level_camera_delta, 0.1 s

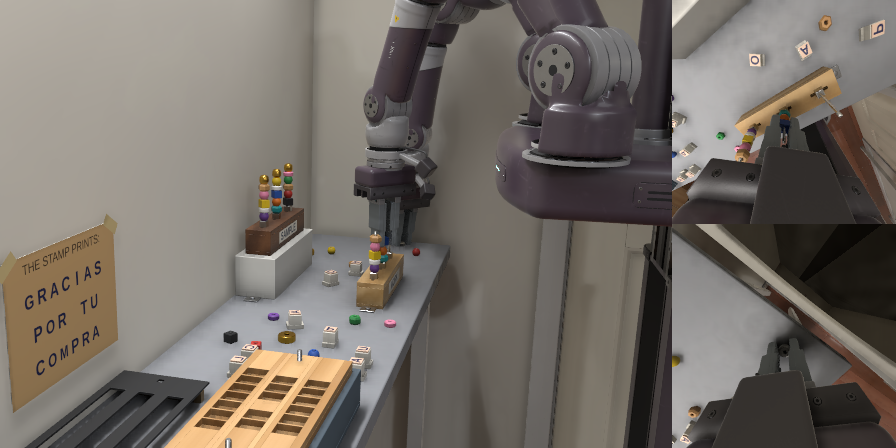R 144 409 1601, -7 99 11, 84 0 54, 17. L 88 329 1294, 0 100 0, 84 0 55, 13. Base. Camera 424, 1 23 97, 100 -2 0

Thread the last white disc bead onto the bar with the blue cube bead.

R500501500500500500497 L500503500500500500496 B500500500
